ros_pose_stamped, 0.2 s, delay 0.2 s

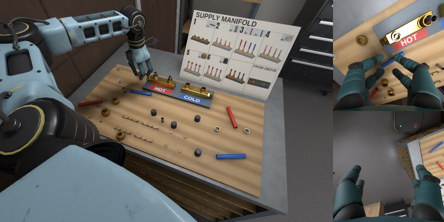R 447 -320 360, 0 0 -100, 0 100 0, 112, tips 19 -66 131, 19 66 131, -19 66 131, -19 -66 131. L 428 506 107, 1 0 -100, -9 -100 0, 20, tips 19 18 131, 19 -18 131, -19 -17 131, -19 17 131. Base. Head 44 53. Camera 107 52 562, 43 42 -80, 69 -72 0
right_pose: {position: {x: 0.4470, y: -0.3200, z: 0.3600}, orientation: {x: 0.000, y: -1.000, z: 0.000, w: 0.001}}
right_gripper: {position: 0.1117}
right_thumb: {thumb_x: 0.0186, thumb_y: -0.0659, thumb_z: 0.1311}
right_index: {index_x: 0.0186, index_y: 0.0658, index_z: 0.1312}
right_middle: {middle_x: -0.0186, middle_y: 0.0658, middle_z: 0.1312}
right_ring: {ring_x: -0.0186, ring_y: -0.0658, ring_z: 0.1312}
left_pose: {position: {x: 0.4285, y: 0.5058, z: 0.1071}, orientation: {x: 0.999, y: -0.047, z: 0.005, w: 0.001}}
left_gripper: {position: 0.0200}
left_thumb: {thumb_x: 0.0186, thumb_y: 0.0180, thumb_z: 0.1307}
left_index: {index_x: 0.0186, index_y: -0.0182, index_z: 0.1311}
left_middle: {middle_x: -0.0186, middle_y: -0.0166, middle_z: 0.1307}
left_ring: {ring_x: -0.0186, ring_y: 0.0167, ring_z: 0.1308}
base: {forward: 0.0000, left: 0.0000, turn_left: 0.000}
head: {pan: 0.763, tilt: 0.922}

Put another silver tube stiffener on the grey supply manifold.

right_pose: {position: {x: 0.4465, y: -0.3195, z: 0.3604}, orientation: {x: 0.000, y: -1.000, z: 0.001, w: 0.001}}
right_thumb: {thumb_x: 0.0186, thumb_y: -0.0658, thumb_z: 0.1312}
right_index: {index_x: 0.0186, index_y: 0.0657, index_z: 0.1312}
right_middle: {middle_x: -0.0186, middle_y: 0.0657, middle_z: 0.1312}
right_ring: {ring_x: -0.0186, ring_y: -0.0657, ring_z: 0.1312}
left_pose: {position: {x: 0.3436, y: 0.5504, z: 0.0735}, orientation: {x: 1.000, y: 0.014, z: 0.003, w: 0.001}}
left_gripper: {position: 0.0203}
left_thumb: {thumb_x: 0.0186, thumb_y: 0.0176, thumb_z: 0.1307}
left_index: {index_x: 0.0186, index_y: -0.0181, index_z: 0.1310}
left_middle: {middle_x: -0.0186, middle_y: -0.0175, middle_z: 0.1311}
left_ring: {ring_x: -0.0186, ring_y: 0.0176, ring_z: 0.1312}
base: {forward: -0.0001, left: 0.0000, turn_left: 0.000}
